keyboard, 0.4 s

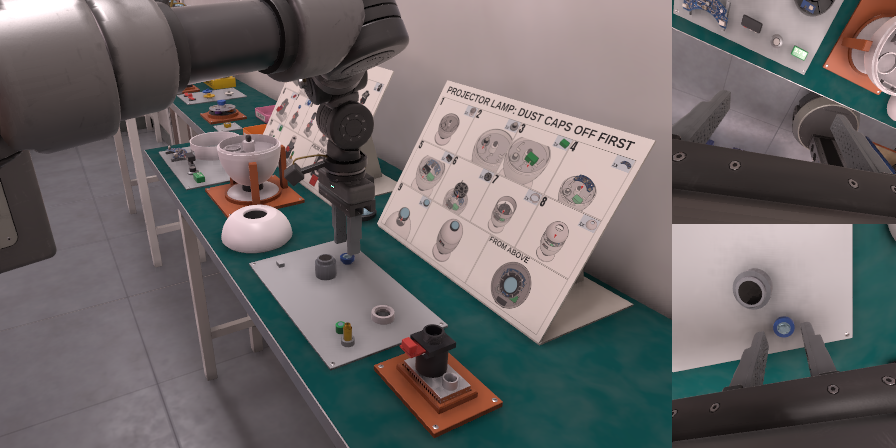R 8 450 838, 0 100 0, -46 0 89, 37. L -379 262 1229, 0 100 0, 63 0 -78, 110. Camera 1315, -1 45 90, 100 2 0

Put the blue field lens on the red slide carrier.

R> f19
